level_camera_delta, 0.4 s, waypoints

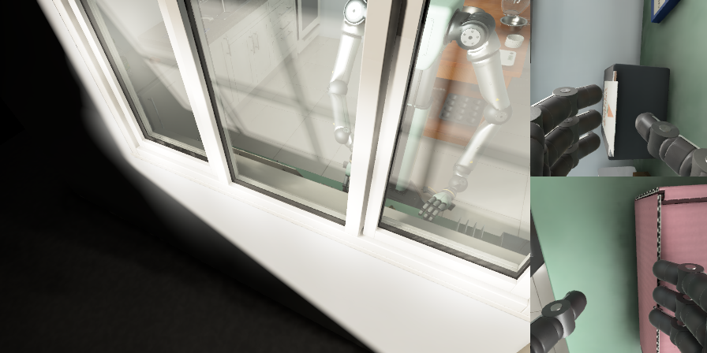R 279 1280 1098, -4 99 -15, -53 -15 -83, 55, tips 0 -36 144, 23 36 147, 0 36 146, -23 33 146. L 552 1286 899, -76 16 -63, 10 99 14, 28, tips 0 23 145, 23 -22 146, 0 -22 147, -23 -22 146. Base. Camera 1365, -8 72 69, 99 11 0

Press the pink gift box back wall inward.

R501501503500500500499t500500500i500499500m500499500r500503500 L505503498499498501499t500500500i500500500m500500499r500500500 B500500500
